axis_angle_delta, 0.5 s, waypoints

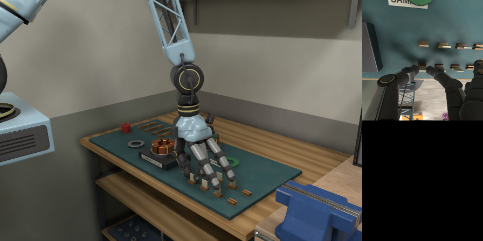R 530 -170 49, 0 -6 -100, 6 -100 6, 15, tips 0 -21 176, 30 121 160, 0 18 178, -30 122 160. Camera -25 -826 497, 59 74 -32, 78 -63 -3

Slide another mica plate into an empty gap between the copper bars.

position: 0.5 1.7 4.1; rotation: 0.01 0.00 1.00 2.5; gripper: 0.0; thumb: 0.0 0.6 -0.2; index: 0.0 -1.5 1.0; middle: 0.0 -0.9 -0.3; ring: 0.0 -1.5 1.0
